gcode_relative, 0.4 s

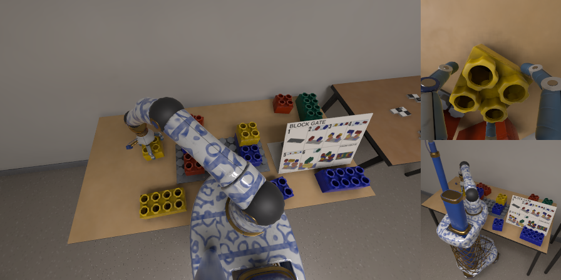R 472 406 55, 0 0 -100, 99 15 0, 121, tips 0 -71 147, 58 33 146, -58 34 146. Base. Head -8 60. Camera 6 142 859, 50 -7 -87, -14 -99 0

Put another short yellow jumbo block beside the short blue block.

G91 G1 X0.2 Y0.3 Z-4.4 A0.0 B0.0 C0.0 S114.9
M100 (thumb) 0.0 4.8 0.1
M100 (index) 0.5 0.6 0.8
M100 (middle) -1.5 0.6 0.8
